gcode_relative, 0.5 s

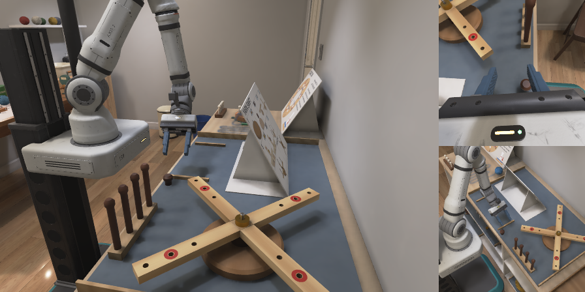R 363 -47 128, 11 -75 -65, -99 -14 0, 55. Base. Camera 663 -793 480, -20 90 -39, 98 21 -1

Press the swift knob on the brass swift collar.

G91 G1 X-29.2 Y7.3 Z-30.4 A-0.9 B-0.4 C-6.0 S54.7
